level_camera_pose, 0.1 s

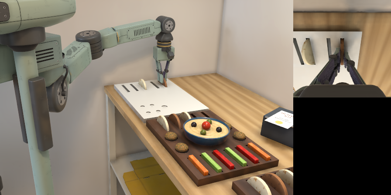R 82 471 1390, 0 100 0, 93 0 37, 8. Base. Camera 517, 1 38 93, 100 -2 0
R520618598500600500593500537008 B500500500

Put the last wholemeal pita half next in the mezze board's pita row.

R520616598500600500593500537008
